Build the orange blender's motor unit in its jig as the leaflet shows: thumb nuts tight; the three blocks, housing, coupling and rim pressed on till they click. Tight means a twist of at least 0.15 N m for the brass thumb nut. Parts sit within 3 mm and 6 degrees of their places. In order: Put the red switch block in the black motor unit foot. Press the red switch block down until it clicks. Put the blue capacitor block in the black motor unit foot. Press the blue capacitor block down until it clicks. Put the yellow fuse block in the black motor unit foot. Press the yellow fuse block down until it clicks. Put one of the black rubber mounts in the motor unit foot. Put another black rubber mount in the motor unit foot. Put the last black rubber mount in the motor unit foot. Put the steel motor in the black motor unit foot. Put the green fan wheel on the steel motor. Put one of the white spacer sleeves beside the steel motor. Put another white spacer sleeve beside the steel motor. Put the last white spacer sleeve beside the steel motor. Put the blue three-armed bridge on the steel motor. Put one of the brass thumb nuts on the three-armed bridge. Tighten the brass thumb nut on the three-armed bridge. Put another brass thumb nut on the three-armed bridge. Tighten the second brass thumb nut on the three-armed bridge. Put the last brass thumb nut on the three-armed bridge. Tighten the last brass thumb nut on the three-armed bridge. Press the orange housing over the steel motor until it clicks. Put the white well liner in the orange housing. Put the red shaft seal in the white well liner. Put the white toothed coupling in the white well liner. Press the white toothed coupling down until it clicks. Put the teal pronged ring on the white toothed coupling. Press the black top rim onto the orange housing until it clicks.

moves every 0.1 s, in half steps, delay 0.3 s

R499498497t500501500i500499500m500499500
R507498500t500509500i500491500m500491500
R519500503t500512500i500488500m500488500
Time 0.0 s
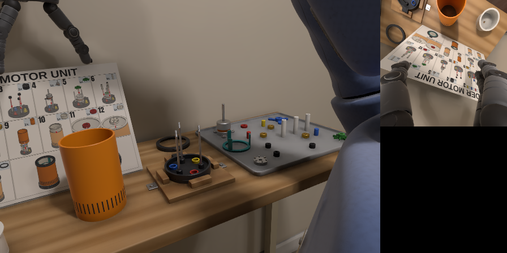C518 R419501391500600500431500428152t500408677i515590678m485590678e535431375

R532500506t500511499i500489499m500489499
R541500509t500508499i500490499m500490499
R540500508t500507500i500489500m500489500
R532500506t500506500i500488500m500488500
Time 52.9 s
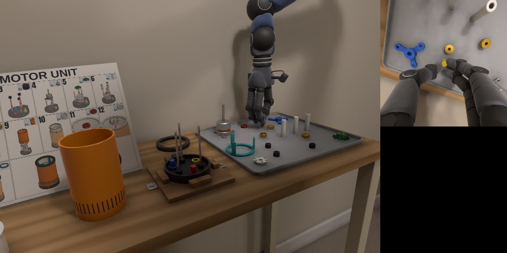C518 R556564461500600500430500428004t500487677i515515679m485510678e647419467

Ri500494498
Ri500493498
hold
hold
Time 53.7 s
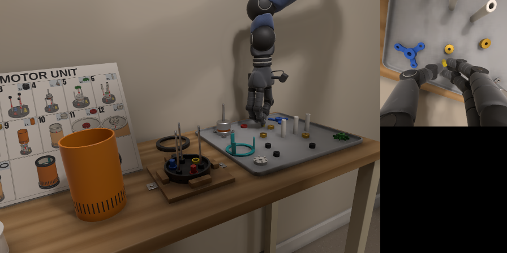C518 R556564461500600500430500428000t500488676i515515679m485507676e647419467

R462466453500452500500e469486509
R452472440500438500500e449486513
R448476435500432500500e441484514
R452478436500432500500
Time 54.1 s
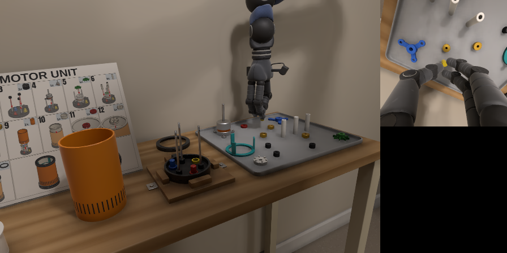C518 R554557458500600500440500420000t500488676i515515679m485507676e647416467

R452478436498432499500
R452478436498432499500
R452476436500432500500e428486507
R452476436500432500500e428486505
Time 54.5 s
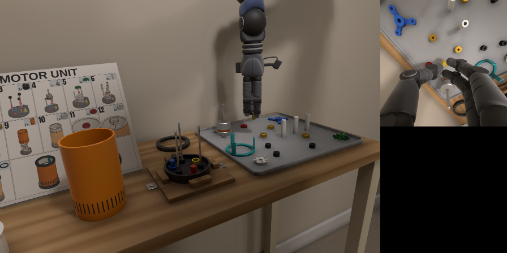C518 R543552445500600501486501401000t500488676i515515679m485507676e634413470

R450478437498432499500e429488503
R450478437497432500500e428486500
R451476438499432502500
R452476436500432500500t500504499i500492497
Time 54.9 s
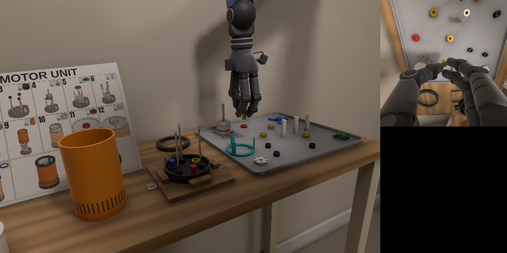C518 R533548431500600501538501408000t500488676i515515679m485507676e618410472

R452478436498432499500
R451478438497432500500e422482488
R451478438499432502500
R451476438500432500500
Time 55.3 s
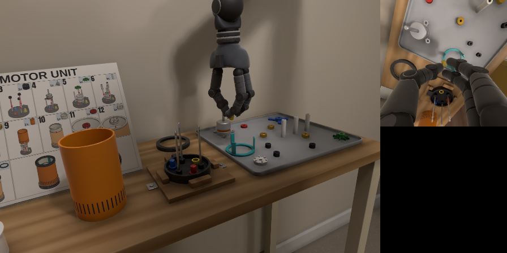C518 R522543417500600500580500440000t500488676i515515679m485507676e599406471

R452478436500434500500
R452478436499434502500e423482477
R456480441497438500500e429478476
R460480449498444499500e442488478
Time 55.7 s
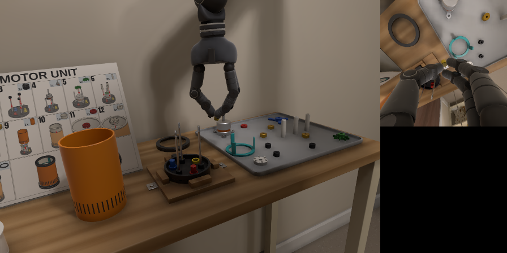C518 R511539404500600500599500489000t500488676i515515679m485507676e580402468

R470484459500458500500e459492485
R483490473499472502500e475496487
R491492486499486502500e492498494
Re504510501
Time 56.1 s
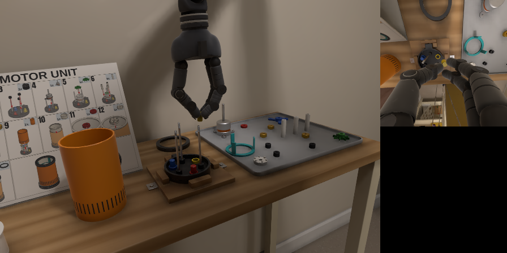C518 R501534391501600500593499537000t500488676i515515679m485507676e563397462

hold
hold
hold
hold
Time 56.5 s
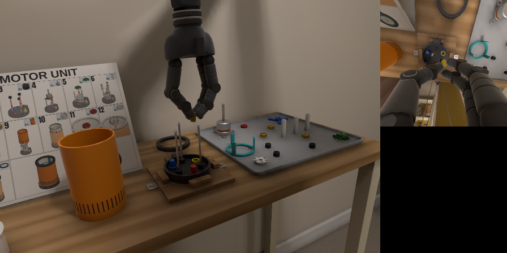C518 R499533388500600500587500549000t500488676i515515679m485507676e559396461

hold
hold
R499512494
R497530493
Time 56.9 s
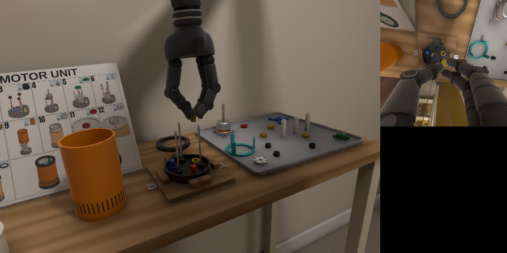C518 R499533388500600500587500548000t500488676i515515679m485507676e559397461

R497546493
R500558497
R501564498e493546500
R501560498502500501500
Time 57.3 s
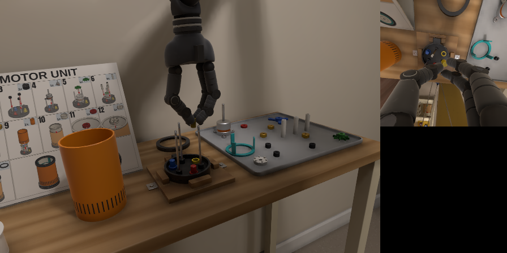C518 R498538387500600500588500548000t500488676i515515679m485507676e558400461

R501546496
R501530496
R500514497
hold
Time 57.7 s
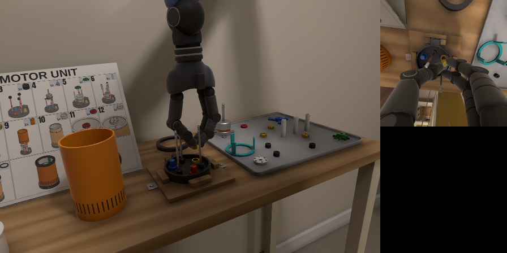C518 R498552387500600500587500548000t500488676i515515679m485507676e555409460

hold
hold
hold
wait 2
R502506497
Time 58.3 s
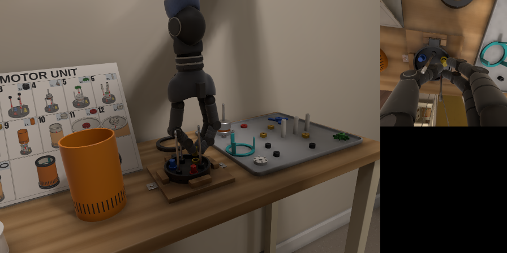C518 R498555387500600500588500548000t500488676i515515679m485507676e555413460

R502514497
R502512497
R502508497
R500508497
R500508497
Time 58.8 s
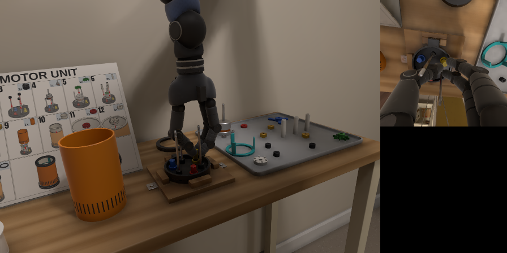C518 R498557387500600500588500548000t500488676i515515679m485507676e555415460

hold
hold
hold
Rt500502499i500496498
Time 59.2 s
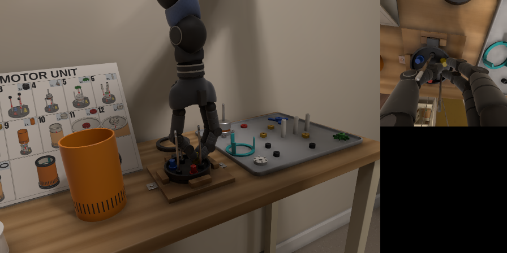C518 R499559387500600500588500548000t500488677i515515678m485507676e554416460

Rt500501500i500499500
Rt500498500i500502500m500502500
Rt500497500i500503500m500503500
Rt500496499i500505500m500505500
Rt500494500i500507501m500508501
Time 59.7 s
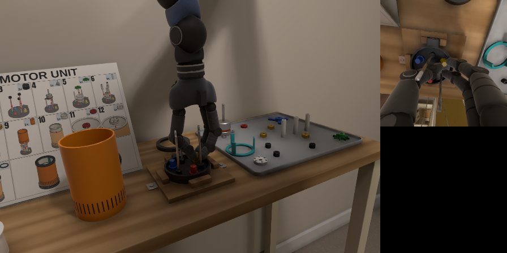C518 R499559387500600500588500548001t500487677i515515678m485507676e554416460

Rt500495500i500507501m500508502
Rt500497500
Ri500505500m500504501
hold
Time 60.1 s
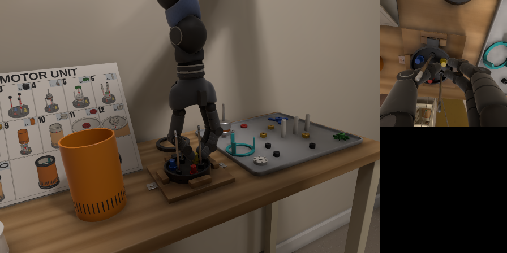C518 R499559387500600500587500548012t500482677i515518678m485513677e554416460

hold
Ri500500501
Ri500496500m500501500
R500490497i500495500
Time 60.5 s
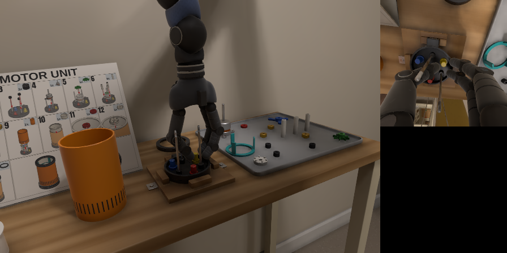C518 R499559387500600500587500548018t500480676i515523678m485518678e554416460

R501478498
R502476501500494500500
R504486505500484500500
R507494507500476500500
R508496513500470500500e513486507
